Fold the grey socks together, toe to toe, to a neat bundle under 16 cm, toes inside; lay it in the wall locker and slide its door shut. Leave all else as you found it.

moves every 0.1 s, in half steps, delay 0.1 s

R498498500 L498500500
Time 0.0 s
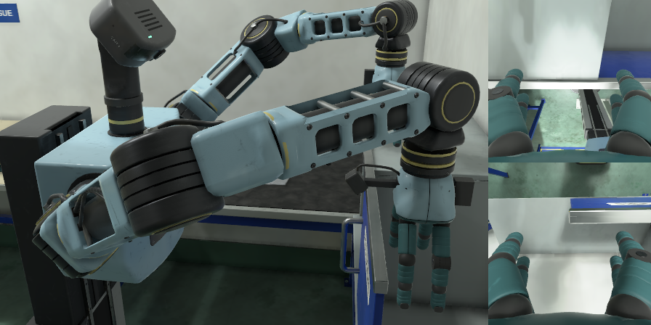C522 R550591384500600500520500598112t519434631i519566631m481566631r481434631e478550362 L570583495500600500481500402112t519566631i519434631m481434631r481566631e510544541

R492496504500490498500
R486492508502474498500
R478486512504454496500 L496498502
R470480517506438496500
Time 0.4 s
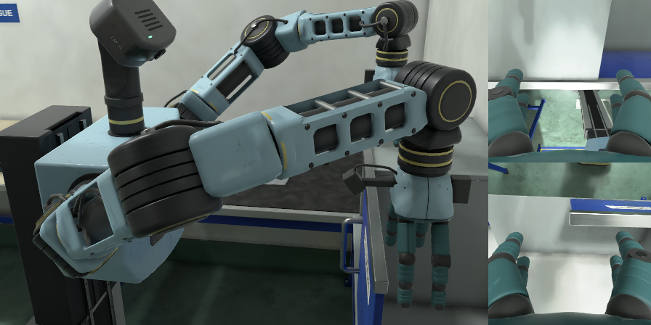C522 R550591385501600500512499599112t519434631i519566631m481566631r481434631e478550361 L570583495500600500481500402112t519566631i519434631m481434631r481566631e510544541

R464478519506426494500
R460474523506418494500
R460474523506412494500
R461474525506410494500 L498500500
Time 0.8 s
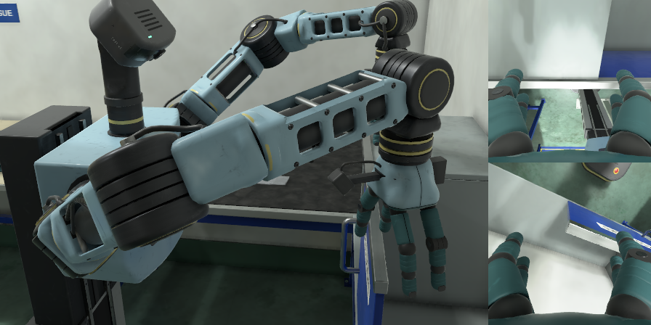C522 R545587388503600504472497596112t519434631i519566631m481566631r481434631e474550358 L570583495500600500481500402112t519566631i519434631m481434631r481566631e510544541

R461474525506408494500
R459474525508410494500e486504486
R459472525508410494500
R459472525508410494500
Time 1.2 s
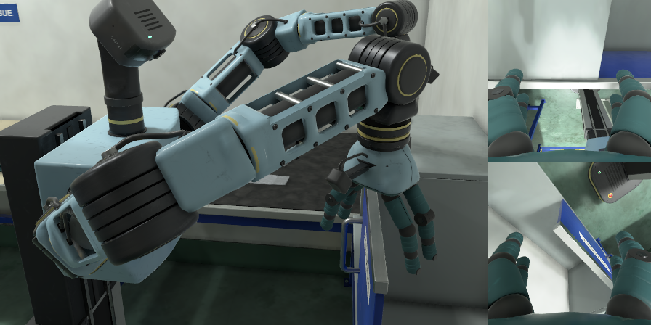C522 R539583392503600509430496571112t519434631i519566631m481566631r481434631e471552355 L570583495500600500481500402112t519566631i519434631m481434631r481566631e510544541

R459472525508408494500
R461474525508410494500
R462474523506414494500
R466478523506422494500
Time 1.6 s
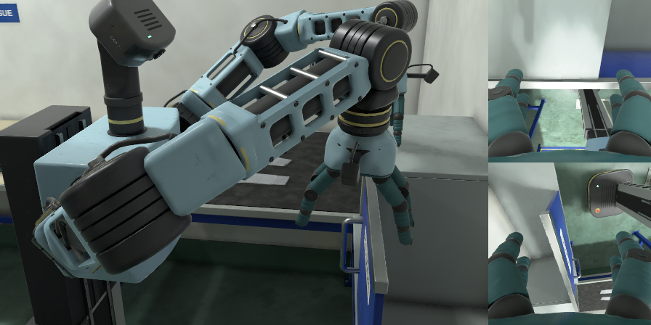C522 R533579396501599514404497529112t519434631i519566631m481566631r481434631e470552353 L570583495500600500481500402112t519566631i519434631m481434631r481566631e510544541

R470480519504434494500
R474484515504446496500
R480488510504462498500
hold
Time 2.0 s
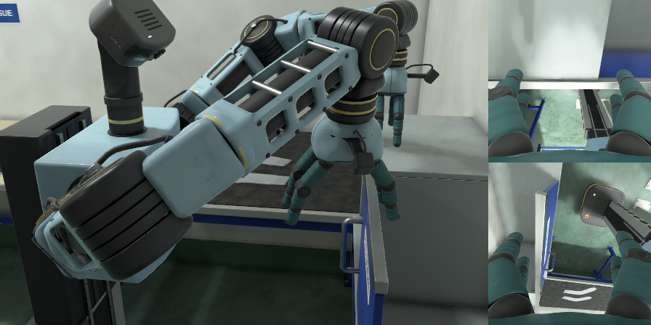C522 R528576399498599517400500490112t519434631i519566631m481566631r481434631e470554352 L570583495500600500481500402112t519566631i519434631m481434631r481566631e510544541

hold
R498498502500496500500
hold
hold
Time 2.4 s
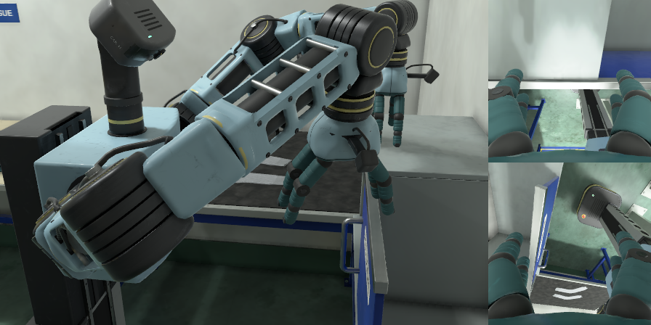C522 R528575399498598517401500486112t519434631i519566631m481566631r481434631e470554352 L570583495500600500481500402112t519566631i519434631m481434631r481566631e510544541

L494498500500496500500
R496500500 L482496502500480500500
L468492505500458500500
L452490507500436500500
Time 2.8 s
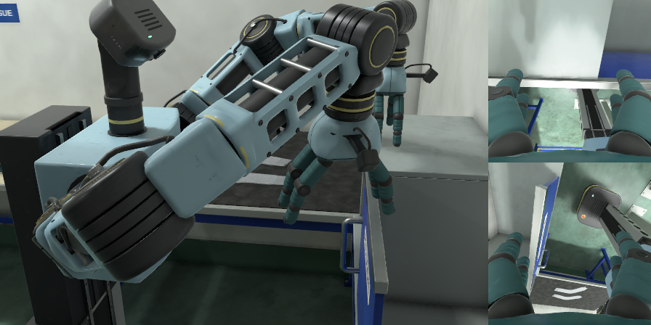C522 R528576399497598517401500486112t519434631i519566631m481566631r481434631e470554352 L569583495500600500486500401112t519566631i519434631m481434631r481566631e510544541

L442486507500420500500
L434486509500410500500
L432486509500404500500e467492537
L430486509500402500500e473502541
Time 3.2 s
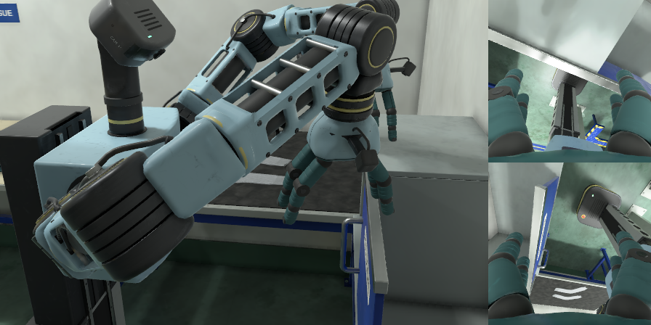C522 R527576399497598517401500486112t519434631i519566631m481566631r481434631e470554352 L560581497500600500528500404112t519566631i519434631m481434631r481566631e505541546

L428484509500400502500e475506539
L428484509500400502500e477508536
L428484509500402502500e475506535
L432486507500404502500e481510532
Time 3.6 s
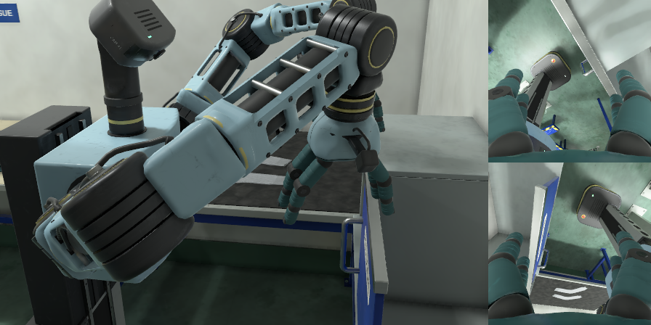C522 R528576399497598517401500486112t519434631i519566631m481566631r481434631e470554352 L550579498501600500574500433112t519566631i519434631m481434631r481566631e500542553

L434486507500410502500e479506528
L442488507500420502500e482506524
L452488505500434500500e488510520
Re498494502 L468492505500456500500e496510514
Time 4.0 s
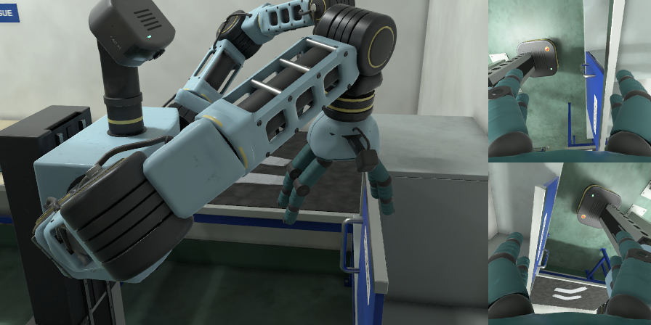C522 R527576399497598517401500486112t519434631i519566631m481566631r481434631e470554352 L540577499501600500597499474112t519566631i519434631m481434631r481566631e496543558

L482496502500476502500
hold
hold
hold
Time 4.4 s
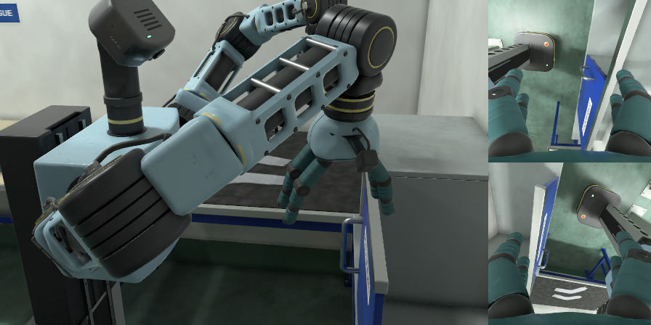C522 R527576399497598517401500486112t519434631i519566631m481566631r481434631e470553353 L537576500500600500599500489112t519566631i519434631m481434631r481566631e496544560

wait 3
L496498502
L494498502
hold
hold
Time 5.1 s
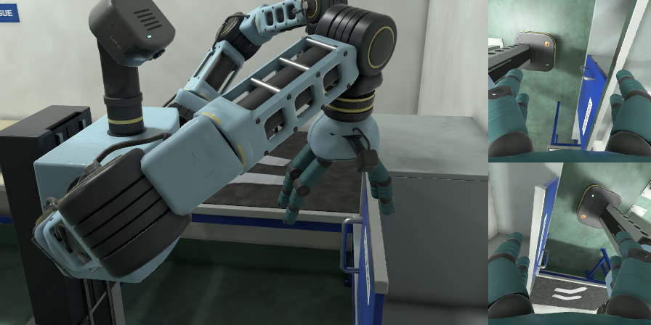C522 R528576399498598517401500486112t519434631i519566631m481566631r481434631e470553353 L537576500500600500599500489112t519566631i519434631m481434631r481566631e496544560

hold
hold
hold
B502501503
B504503509
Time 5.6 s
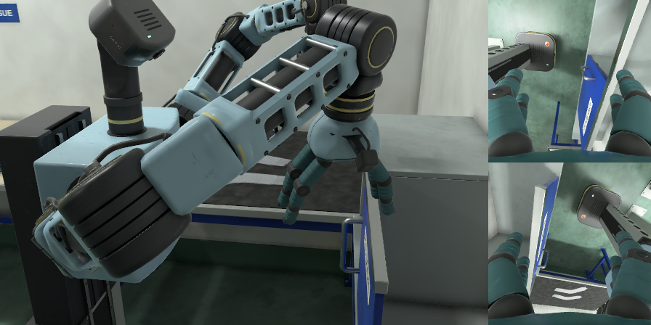C522 R528576399498598517401500486112t519434631i519566631m481566631r481434631e470553353 L537576500500600500599500489112t519566631i519434631m481434631r481566631e495544560

B507505515
B510507521
B514510528
B516512534
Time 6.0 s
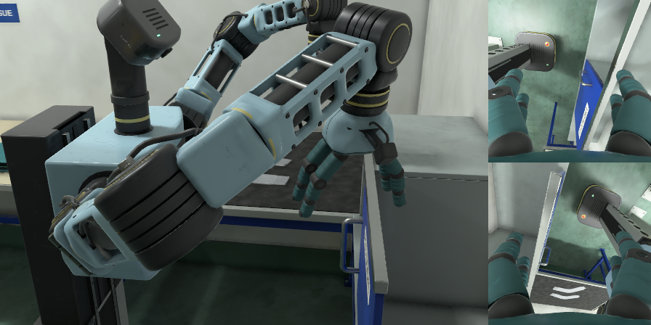C522 R534576406497598517402500481112t519434631i519566631m481566631r481434631e478553356 L539576506500600500600500494112t519566631i519434631m481434631r481566631e495544564

B519514540
B521515546
B524517551
B526520556
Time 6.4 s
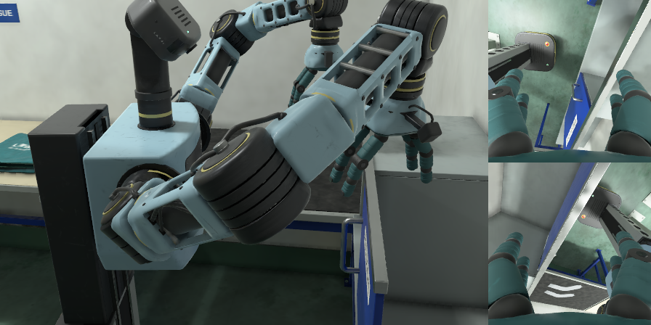C522 R553576427494598517406500467112t519434631i519566631m481566631r481434631e506553370 L542576527500600500600500509112t519566631i519434631m481434631r481566631e490544578

B528522560
L498500504 B530523565
B532524569
B533526573
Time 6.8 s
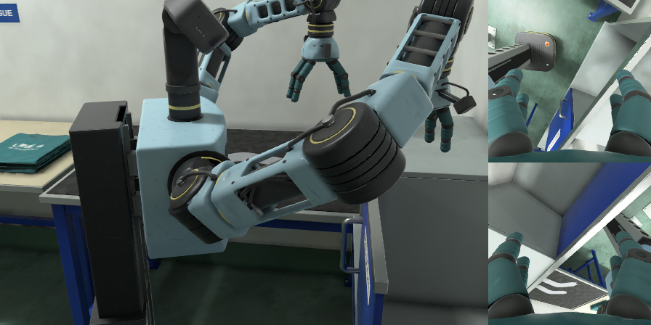C522 R570576454491598515412500452112t519434631i519566631m481566631r481434631e529553386 L543576551500600500597500525112t519566631i519434631m481434631r481566631e484544590

B535528576
B536529579
B537529581
B538530583
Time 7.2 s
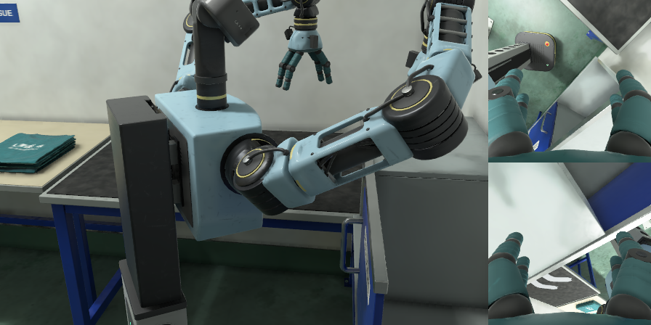C522 R586576495488598513426500433112t519434631i519566631m481566631r481434631e560553419 L537576583500600500588500547112t519566631i519434631m481434631r481566631e471544608

B539531585
B539531586
B539531586
B539531586
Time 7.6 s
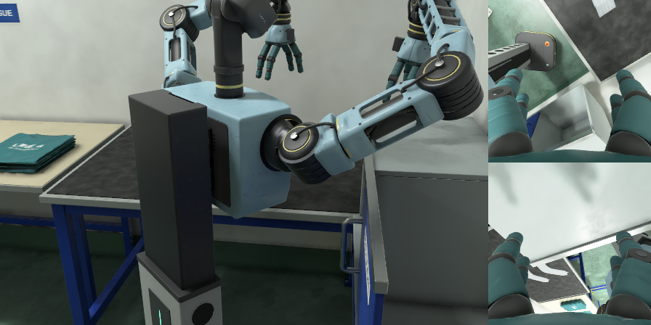C522 R592576543485598509445500416112t519434631i519566631m481566631r481434631e586553463 L522576616500600500574500568112t519566631i519434631m481434631r481566631e452544624

B539531586
B539531585
B538530583
B537530581
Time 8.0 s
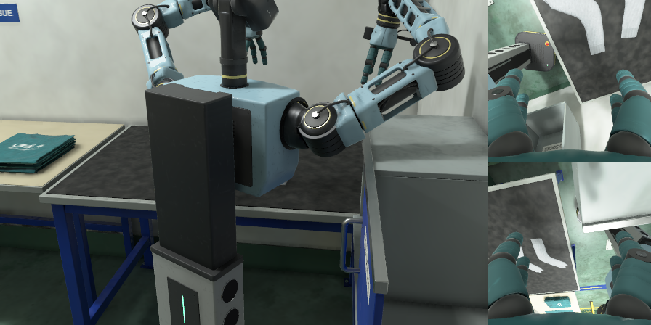C522 R585576592483598505469500405112t519434631i519566631m481566631r481434631e600553513 L499576645500600500554500584112t519566631i519434631m481434631r481566631e429544634

B536529579
B535527576
B533526573
B532525569
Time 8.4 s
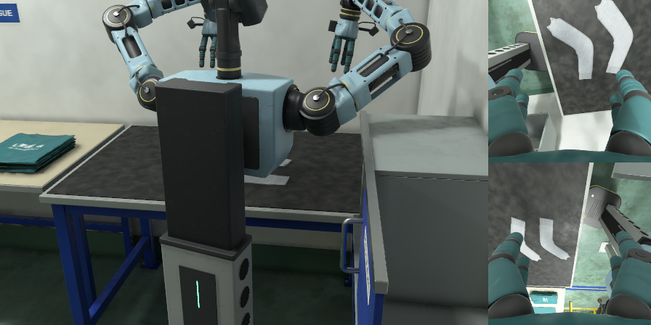C522 R565576638483598501494500400112t519434631i519566631m481566631r481434631e599553572 L469576667500600500531500595112t519566631i519434631m481434631r481566631e401544638

B530523565
B528521561
B526520556
B524518551
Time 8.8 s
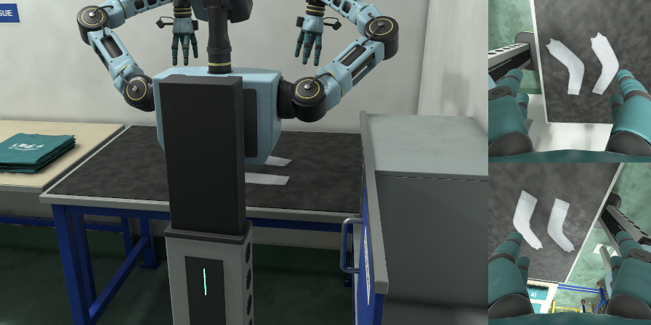C522 R547576664483598498511500401112t519434631i519566631m481566631r481434631e593553600 L447576676500600500514500599112t519566631i519434631m481434631r481566631e387544637

B521516546
B519514540
B516511534
B513509528
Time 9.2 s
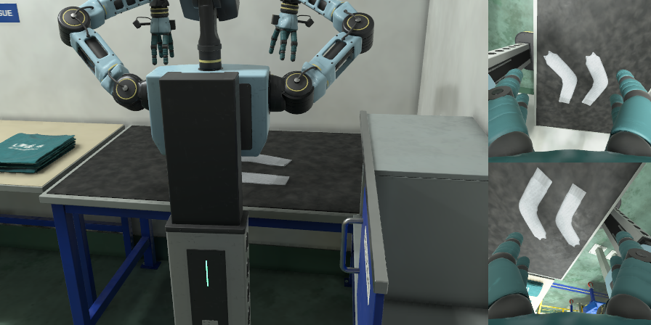C522 R527576683483598496525500403112t519434631i519566631m481566631r481434631e581553631 L427576682500600500500500600112t519566631i519434631m481434631r481566631e372544634

B510507522
B508505515
B505503509
hold
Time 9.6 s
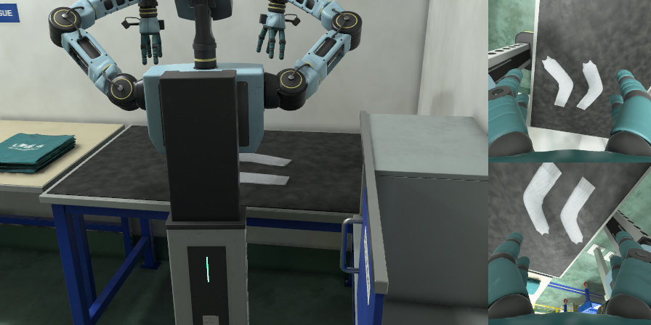C522 R521576689484598495529500404112t519434631i519566631m481566631r481434631e577553639 L420576683500600500495500600112t519566631i519434631m481434631r481566631e368544632

hold
hold
hold
hold
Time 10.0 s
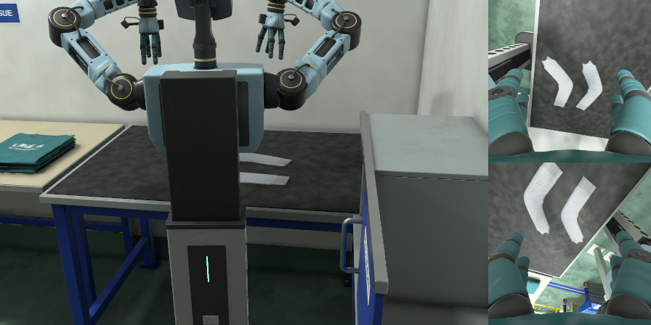C522 R521575689483598495530500404112t519434631i519566631m481566631r481434631e576553640 L420576682500600500495500600112t519566631i519434631m481434631r481566631e367544632

hold
hold
hold
hold
R500492496e498494502 L500492496e502492502
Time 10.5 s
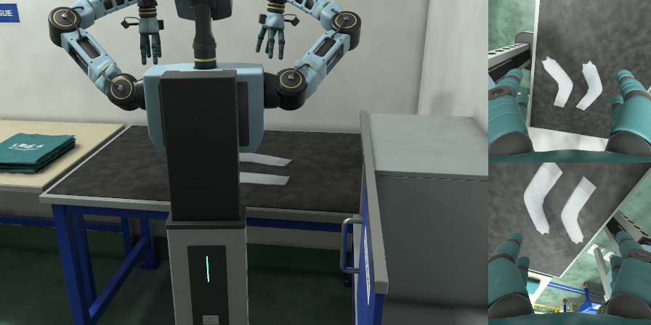C522 R521576690483598495530500404112t519434631i519566631m481566631r481434631e576553640 L420576683500600500495500600112t519566631i519434631m481434631r481566631e367544632

R500478498e498478502 L500478498e502478502
R500460498e498462502 L500460498e502462502
R500446498e498450502 L500446498e502450502
R500444496e498446502 L500444496e502446502
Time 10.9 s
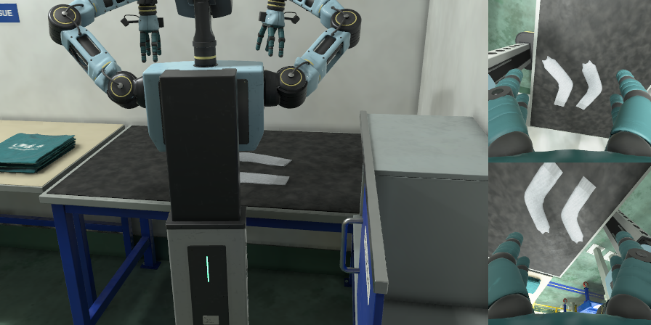C522 R521573690483598495530500404112t519434631i519566631m481566631r481434631e576550640 L420573683500600500495500600112t519566631i519434631m481434631r481566631e367541632

R500452496e500450502 L500452496e500450502
R500470498 L500470498
hold
L500494498
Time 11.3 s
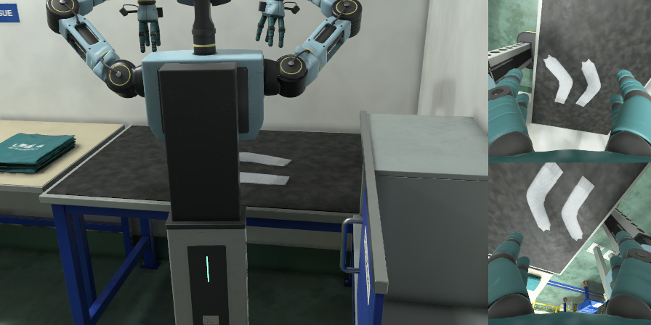C522 R521565689483598495530500404112t519434631i519566631m481566631r481434631e576542640 L420566683500600500495500600112t519566631i519434631m481434631r481566631e367533632

hold
hold
hold
R502520500500504498500t500506500i500494500m500494500r500506500 L510520504500498500500t500494500i500506500m500506500r500494500
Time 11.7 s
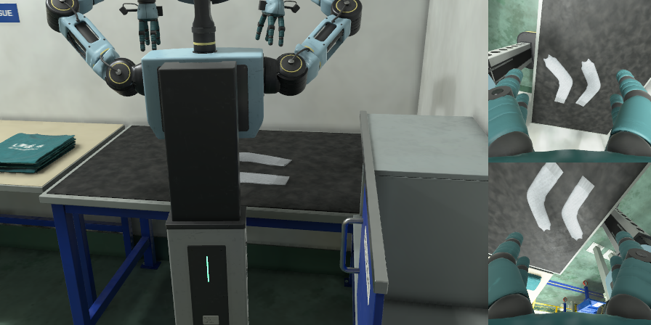C522 R521565690483598495530500404112t519434631i519566631m481566631r481434631e576542640 L420565683500600500495500600112t519566631i519434631m481434631r481566631e367533632

R504542506500510498500t500512500i500488500m500488500r500512500 L522542514500496500500t500488500i500512500m500512500r500488500
R506570512500516496500t500512500 L536570523500494500500t500488500i500512500m500512500r500488500
R510590518500520496500t500511500i500489500m500489500r500511500 L547588531500492500500t500489500i500511500m500511500r500489500
R512610520500524494500t500511500i500489500m500489500r500511500 L557606537500488500500t500489500i500511500m500511500r500489500
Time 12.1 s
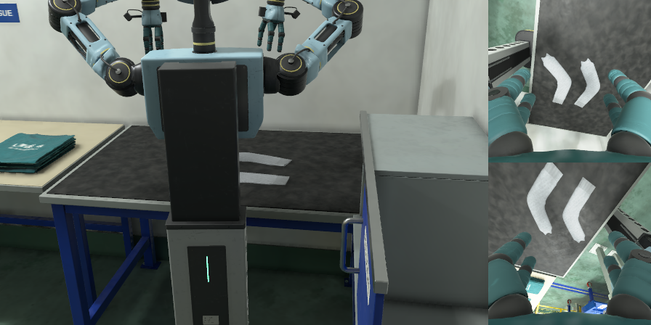C522 R521572691485599496524499403093t519446631i519555631m481555631r481445631e577544640 L424572685500600499493501600093t519554631i519445631m481445631r481555631e368533635

R512624522500526494500t500511500i500489500m500489500r500511500 L563620541502488500500t500489500i500511500m500511500r500489500e537506553
R512636524500528492500t500511500i500489500m500489500r500511500 L569632543502486498500t500489500i500511500m500511500r500489500e545508561
R513642526500530492500t500511500i500489500m500489500r500511500 L571640545502486498500t500489500i500511500m500511500r500489500e555512569
R513646526502532492500t500511500i500489500m500489500r500511500 L573642547502486498500t500489500i500511500m500511500r500489500
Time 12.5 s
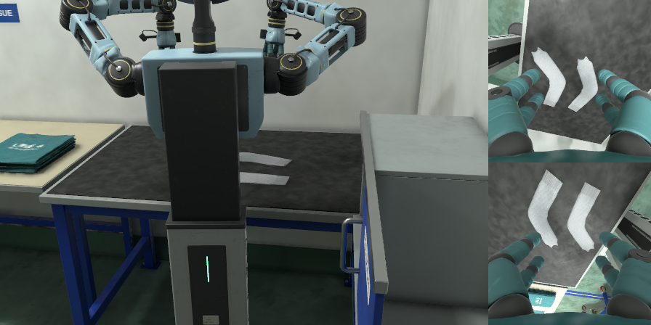C522 R523592695488599497510498401068t519459631i519543632m481543632r481457632e580550641 L434591692499600499486501599068t519541631i519457631m481457631r481543631e373534643

R513648528502532492500t500512500i500489500m500489500r500511500e502536516 L573644549502486498500t500488500i500511500m500511500r500489500
R513650528502532492500t500511500i500489500m500489500r500511500e496536522 L573644549502486498500t500489500i500512500m500512500r500488500
R513650528502532492500t500506500i500490500m500489500r500511500 L573644547504486498500t500495500i500511500m500511500r500489500
R513650528502532492500t500504499i500494499m500494499r500506499 L573644547504486498500t500496500i500506500m500506500r500494500
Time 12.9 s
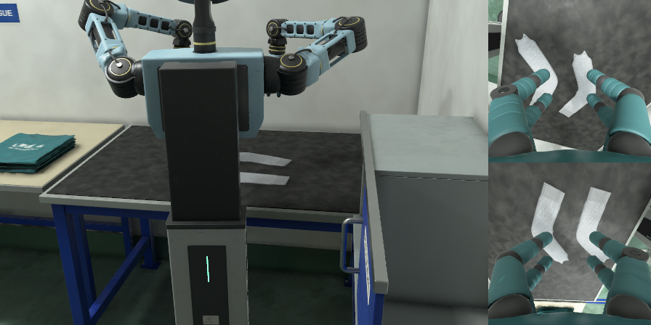C522 R525615700492600498493498400042t519473632i519531632m481531632r481469632e581556643 L445614700499600498478501598042t519528631i519469632m481469632r481531632e384538655

R513650528502532490500t500503499 L573644547504486498500t500497499i500503499m500503499r500497499
R513650528502534490500t500501500i500498500m500498500r500502500 L573644549504486498500t500493498i500507498m500507498r500493498
R513650526502532492500i500498500 L573644549504486498500t500499500i500501500m500501500r500499500
R510648522502528492500m500499500e467552539 L567646545504486498500e583612550
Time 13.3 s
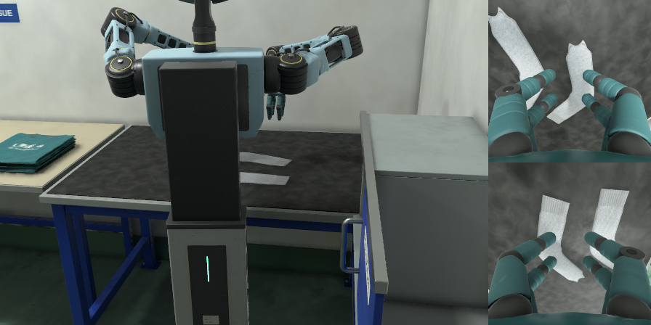C522 R528639705497600499475498403035t519475631i519526631m481526631r481474631e579563649 L457636708499600499471501596030t519522630i519476631m481476631r481524631e398548666

R508644518502524494500i500499500r500501500e463552539 L559648537504486498500
R504634512 L545644525i500499500m500499500r500501500
R502622506 L528636515e544612515
R500604502e478532518 L514620508e530600507
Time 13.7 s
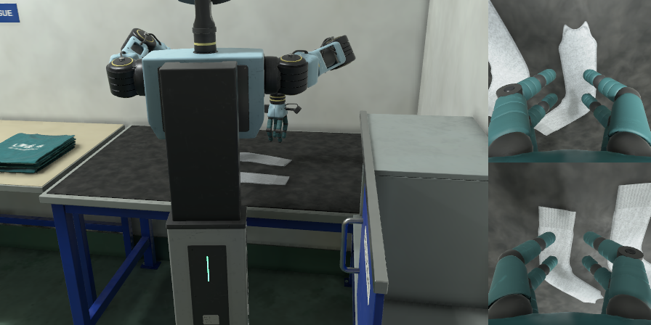C522 R529662708500600499464499407034t519475631i519525631m481525631r481475631e574571655 L466659714499600499465501594033t519524631i519475631m481475631r481525631e411565673

R500588498e476546516 L504604502e522584502
R498568498 L500582498
R498552498 L498562498
R500532500 L498538498
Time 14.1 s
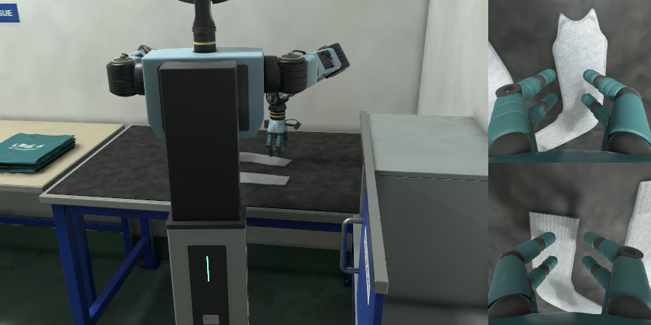C522 R529676708500600499463499407034t519475631i519525631m481525631r481475631e570578658 L467675715500600499465500594033t519524631i519475631m481475631r481525631e416579674

hold
R498504498 L498506498
hold
hold
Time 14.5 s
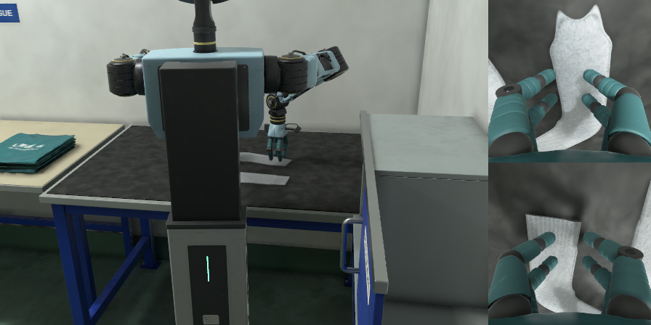C522 R529679708500600500463500407034t519475631i519525631m481525631r481475631e569581658 L467679715500600500465500593033t519524631i519475631m481475631r481525631e417582674

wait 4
R498496496 L498498498
hold
hold
hold
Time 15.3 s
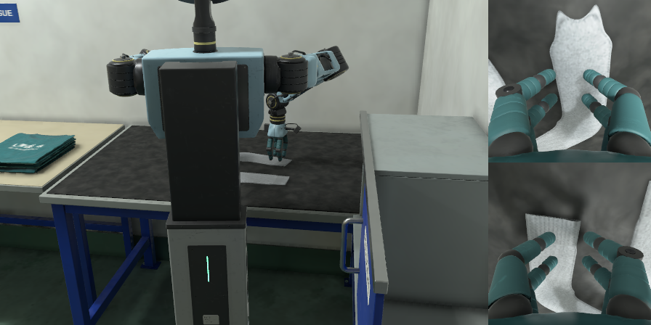C522 R529679708500600500463500407034t519475631i519525631m481525631r481475631e569581658 L467679715500600500465500593033t519524631i519475631m481475631r481525631e417582674

R498500498
R500504500 L498502498
R502508502 L500506498
R502510502 L502510500
R502510502 L502512500500498500500
